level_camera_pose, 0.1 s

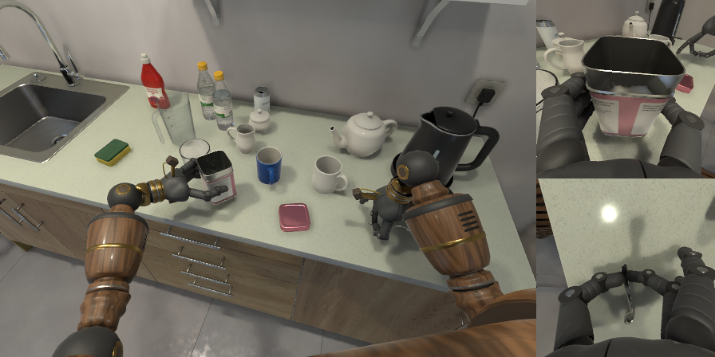R 286 645 406, -8 100 5, 12 -4 99, 1, tips 0 -11 126, 23 78 145, 0 8 131, -23 83 142. L -151 589 529, 84 22 49, 50 -1 -86, 74, tips 0 49 145, 23 -43 146, 0 -43 146, -23 -43 146. Camera 679, 0 75 67, 100 0 0
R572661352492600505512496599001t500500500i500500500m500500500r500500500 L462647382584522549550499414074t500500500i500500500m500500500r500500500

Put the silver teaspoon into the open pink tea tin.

R572657351492600505512496599000t500503501m500486488r500496502 L462647382584522549550499414060t500465494i500520497m500520497r500520497
